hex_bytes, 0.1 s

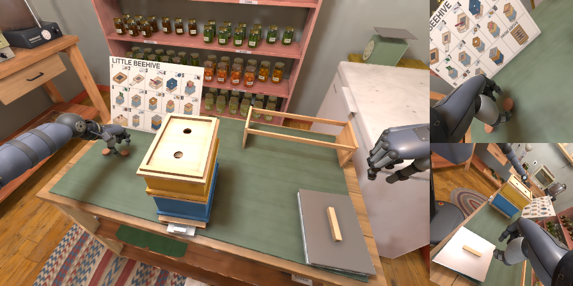R 353 347 235, 0 100 0, -98 0 20, 9, tips 15 30 125, 15 65 125, 6 43 74, -10 40 66, -21 39 60. L -358 564 516, 0 100 0, -37 0 -93, 25, tips 15 -19 125, 15 -74 125, 6 -43 74, -10 -41 66, -21 -39 59. Base. Camera 1418, 0 72 69, 100 0 0

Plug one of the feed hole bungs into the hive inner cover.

800800800800800800E838008008008008008008008008008008008008008008008037F7849800800800BDF800800800800800800800800800800800800800800800800800800
